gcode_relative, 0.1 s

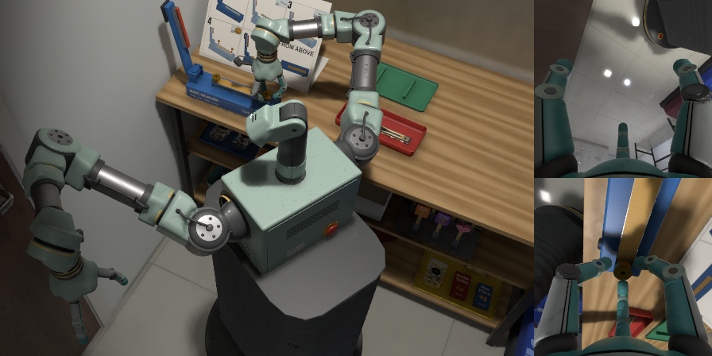R 474 -248 878, -1 0 -100, 23 -97 0, 38, tips 0 -27 147, 23 13 147, -23 13 146. L 47 503 1051, 0 0 -100, 0 -100 0, 142, tips 0 82 147, 71 -41 147, -71 -41 147. Camera -587 496 2187, 49 -34 -80, -57 -82 1

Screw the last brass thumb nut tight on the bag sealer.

T1 G91 G1 X0.0 Y-0.2 Z-0.4 A0.0 B0.0 C11.6 S37.3
